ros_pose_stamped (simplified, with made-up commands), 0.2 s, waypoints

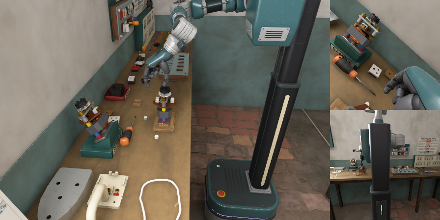R 468 247 971, -1 4 -100, 99 15 0, 30, tips 14 16 124, 15 78 125, 6 44 74, -10 41 66, -22 39 59. Base. Camera 343 1120 1375, 9 -86 -51, -99 -10 0
pose: {position: {x: 0.4681, y: 0.2466, z: 0.9710}, orientation: {x: -0.650, y: -0.760, z: -0.014, w: 0.016}}
gripper: {position: 0.0303}
thumb: {thumb_x: 0.0145, thumb_y: 0.0156, thumb_z: 0.1242}
index: {index_x: 0.0147, index_y: 0.0780, index_z: 0.1251}
middle: {middle_x: 0.0064, middle_y: 0.0438, middle_z: 0.0739}
ring: {ring_x: -0.0098, ring_y: 0.0406, ring_z: 0.0655}
little: {little_x: -0.0216, little_y: 0.0394, little_z: 0.0590}
base: {forward: 0.0000, left: 0.0000, turn_left: 0.000}

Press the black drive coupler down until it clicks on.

pose: {position: {x: 0.4680, y: 0.2463, z: 0.9581}, orientation: {x: -0.647, y: -0.762, z: -0.017, w: 0.007}}
gripper: {position: 0.0300}
thumb: {thumb_x: 0.0147, thumb_y: 0.0159, thumb_z: 0.1242}
index: {index_x: 0.0147, index_y: 0.0782, index_z: 0.1251}
middle: {middle_x: 0.0065, middle_y: 0.0438, middle_z: 0.0734}
ring: {ring_x: -0.0098, ring_y: 0.0406, ring_z: 0.0657}
little: {little_x: -0.0216, little_y: 0.0386, little_z: 0.0596}
base: {forward: -0.0001, left: -0.0003, turn_left: 0.000}
